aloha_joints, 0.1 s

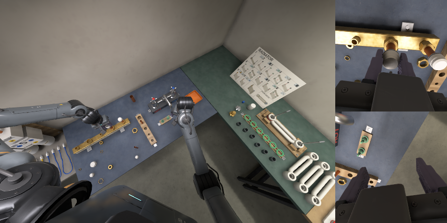R joints 19 -9 -37 84 17 -106 22, 462 33 231, 0 0 -100, 0 -100 0, 94. L joints 44 86 -95 107 -40 -15 152, 243 493 141, 0 0 -100, 75 -66 1, 32. Torso joints 638. Base. Head 22 69. Camera 212 21 945, 34 14 -93, 37 -93 0
[0.760, 1.508, -1.656, 1.860, -0.701, -0.265, 2.646, 0.34, 0.337, -0.165, -0.653, 1.466, 0.295, -1.843, 0.382, 1.00, 0.638, 0.000, 0.000, 0.000, 0.382, 1.199]

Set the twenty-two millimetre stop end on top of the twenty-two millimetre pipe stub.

[0.753, 1.497, -1.659, 1.848, -0.691, -0.266, 2.643, 0.24, 0.337, -0.164, -0.653, 1.466, 0.295, -1.843, 0.382, 1.00, 0.638, 0.000, 0.000, 0.000, 0.384, 1.199]
